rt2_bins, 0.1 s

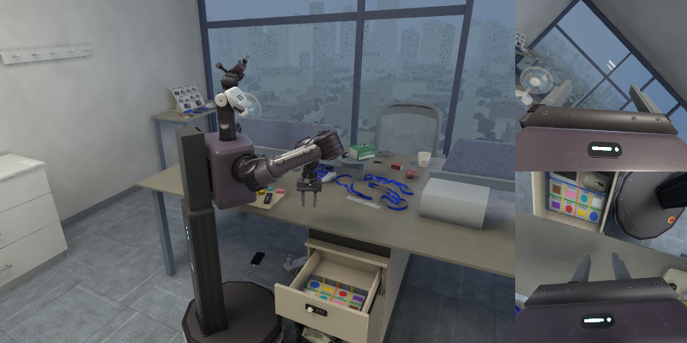R 380 -116 407, -2 -2 -100, -84 54 1, 40. L 295 442 998, 56 77 30, 46 -60 65, 110. Base. Camera -386 -1378 1179, 35 86 -38, 92 -40 -5

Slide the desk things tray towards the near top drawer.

0 131 146 128 128 127 115 163 128 128 128 128 128 128 0 128 128 128
